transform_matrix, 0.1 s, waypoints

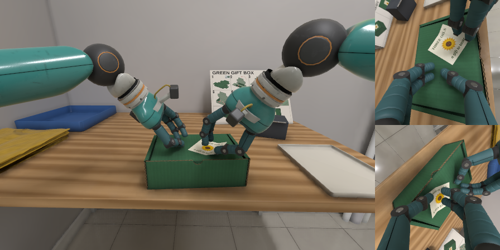R 544 -61 105, 40 47 -78, 43 66 62, 14, tips 0 -16 145, 12 15 147, -12 15 147. L 600 20 94, 35 -56 -75, -92 -4 -40, 11, tips 0 14 145, 12 -14 146, -12 -14 146. Base. Head 0 18. Camera 201 0 261, 95 0 -31, 0 -100 0
right matrix: -0.805 0.434 0.404 0.544 0.590 0.656 0.471 -0.061 -0.061 0.617 -0.785 0.105; gripper: 0.014; thumb: 0.000 -0.016 0.145; index: 0.012 0.015 0.147; middle: -0.012 0.015 0.147
left matrix: -0.197 -0.916 0.348 0.600 -0.826 -0.036 -0.563 0.020 0.528 -0.399 -0.750 0.094; gripper: 0.011; thumb: 0.000 0.014 0.145; index: 0.012 -0.014 0.146; middle: -0.012 -0.014 0.146
base: 0.000 0.000 0.000
head: -0.001 0.315

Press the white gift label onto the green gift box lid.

right matrix: -0.807 0.441 0.394 0.547 0.588 0.671 0.452 -0.059 -0.065 0.596 -0.800 0.109; gripper: 0.001; thumb: 0.000 -0.008 0.143; middle: -0.012 0.015 0.146
left matrix: -0.187 -0.919 0.348 0.599 -0.831 -0.041 -0.554 0.018 0.523 -0.393 -0.756 0.087; gripper: 0.023; thumb: 0.000 0.026 0.149; middle: -0.012 -0.014 0.147
base: 0.001 0.000 0.000
head: -0.001 0.323
